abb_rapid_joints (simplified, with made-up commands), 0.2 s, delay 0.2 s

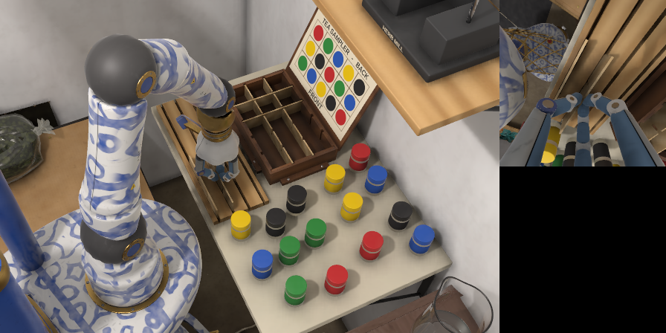R joints -4 8 9 139 -2 33 32, 357 63 905, 0 0 -100, 95 -30 0, 0, tips 0 -9 146, 5 4 145, -5 4 146. Torso joints 520. Base. Camera -131 -556 2054, 39 42 -82, 74 -67 1
MoveAbsJ [-3.7,7.9,9.0,138.5,-2.4,33.0,32.1], v10, fine, tool0;
g_MoveTo 0.0;
Set_thumb [0.0,-8.9,146.5];
Set_index [5.2,4.2,145.2];
Set_middle [-5.3,4.2,145.8];
Set_torso [519.7];
Set_base [0.0,0.0,0.0];

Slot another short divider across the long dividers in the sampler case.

MoveAbsJ [-2.6,3.9,9.6,132.9,-1.0,42.8,24.1], v150, fine, tool0;
g_MoveTo 23.9;
Set_thumb [0.0,14.1,131.8];
Set_index [-20.4,-11.7,123.3];
Set_middle [19.4,-11.6,124.2];
Set_base [0.1,0.1,0.0];
